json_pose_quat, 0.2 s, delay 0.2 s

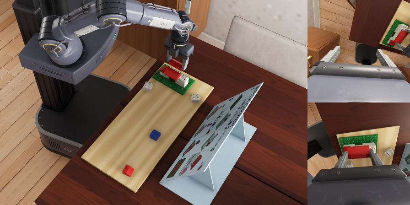R 500 -20 106, -1 0 -100, 97 -26 0, 63. L 478 204 246, 0 0 -100, 0 -100 0, 110. Base. Camera 797 -1137 1391, -20 56 -81, 93 36 3
{"right": {"position": [0.500, -0.020, 0.106], "rotation": [0.000, -0.793, -0.609, 0.004], "gripper": 0.063}, "left": {"position": [0.478, 0.204, 0.246], "rotation": [0.000, 1.000, 0.000, -0.001], "gripper": 0.110}, "base": [0.000, 0.000, 0.000]}

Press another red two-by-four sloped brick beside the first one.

{"right": {"position": [0.500, -0.021, 0.082], "gripper": 0.053}}
